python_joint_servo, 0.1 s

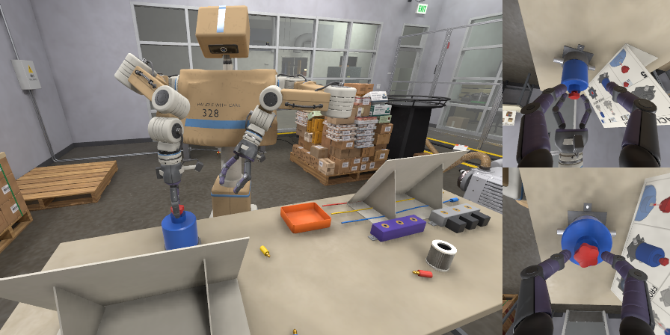R joints 105 -4 -126 66 -62 28 142, 460 -100 174, 0 0 -100, 94 34 0, 47, tips 0 -32 146, 0 32 147. L joints 87 25 -87 123 -69 -28 44, 387 49 220, 39 -42 -82, 74 68 0, 62, tips 0 40 146, 0 -39 147. Torso joints 622. Base. Camera 1030 152 540, -93 -5 -37, -5 100 0
right.servo_j([1.836, -0.077, -2.192, 1.145, -1.075, 0.489, 2.484])
right.gripper.move(0.047)
right.move_thumb(0.000, -0.032, 0.146)
right.move_index(0.000, 0.032, 0.147)
left.servo_j([1.511, 0.430, -1.515, 2.145, -1.204, -0.492, 0.770])
left.gripper.move(0.062)
left.move_thumb(0.000, 0.040, 0.146)
left.move_index(0.000, -0.039, 0.147)
torso.move(0.622)
base.move(0.000, 0.000, 0.000)

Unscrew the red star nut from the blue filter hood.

right.gripper.move(0.037)
right.move_thumb(0.000, -0.026, 0.146)
right.move_index(0.000, 0.027, 0.147)
left.gripper.move(0.063)
